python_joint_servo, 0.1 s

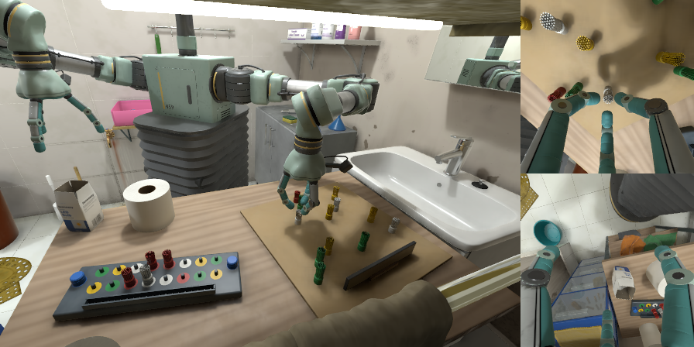R joints 105 25 -83 103 -117 124 127, 449 -81 202, 0 0 -100, 0 100 0, 142, tips 0 -82 147, 71 41 147, -71 41 147. L joints 85 96 -82 119 -125 112 32, 300 507 65, 0 0 -100, 70 72 0, 25, tips 0 21 147, 18 -10 147, -18 -10 147. Torso joints 257. Base. Camera 784 590 413, -81 -32 -48, -38 92 3
right.servo_j([1.837, 0.442, -1.445, 1.799, -2.038, 2.170, 2.211])
right.gripper.move(0.142)
right.move_thumb(0.000, -0.082, 0.147)
right.move_index(0.071, 0.041, 0.147)
right.move_middle(-0.071, 0.041, 0.147)
left.servo_j([1.477, 1.682, -1.439, 2.073, -2.184, 1.956, 0.552])
left.gripper.move(0.025)
left.move_thumb(0.000, 0.021, 0.147)
left.move_index(0.018, -0.010, 0.147)
left.move_middle(-0.018, -0.010, 0.147)
torso.move(0.257)
base.move(0.000, 0.000, 0.000)

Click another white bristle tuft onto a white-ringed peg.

left.servo_j([1.457, 1.681, -1.471, 2.070, -2.174, 1.888, 0.583])
left.gripper.move(0.019)
left.move_thumb(0.000, 0.016, 0.147)
left.move_index(0.014, -0.008, 0.147)
left.move_middle(-0.014, -0.007, 0.147)
